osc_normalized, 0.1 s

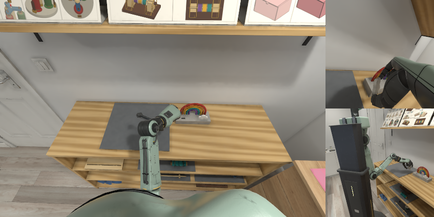R 457 -416 113, 19 -38 -90, 4 -92 40, 35, tips 18 20 149, 20 93 150, 8 54 76, -13 52 68. Base. Head -40 49. Camera 90 -50 789, 50 -41 -76, -64 -77 0

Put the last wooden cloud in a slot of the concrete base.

[-0.048, -0.084, 0.001, 0.032, -0.080, -0.138, 0.66, 0.000, 0.000, 0.000, 0.000, 0.000, 0.000, 0.000, 0.000, 0.000, 0.000, 0.000, 0.000, 0.000, 0.000, 0.000, 0.000, 0.000]
